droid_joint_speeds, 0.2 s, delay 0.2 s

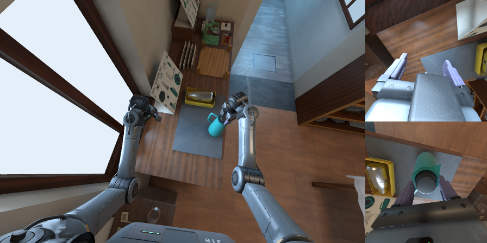R joints 26 -1 6 69 -39 -96 -73, 565 -219 1123, 0 0 -100, -95 -30 0, 62. L joints 10 -3 3 94 -13 -105 66, 487 232 1146, 0 0 -100, 83 -56 0, 94. Torso joints 780. Base. Camera 216 6 1887, 36 4 -93, 11 -99 0

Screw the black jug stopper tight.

[0.01, -0.01, 0.05, -0.02, -0.10, 0.01, -0.14, 0.79, 0.00, 0.00, 0.00, 0.00, 0.00, 0.00, 0.00, 0.00, 0.000, 0.000, 0.000, 0.00]
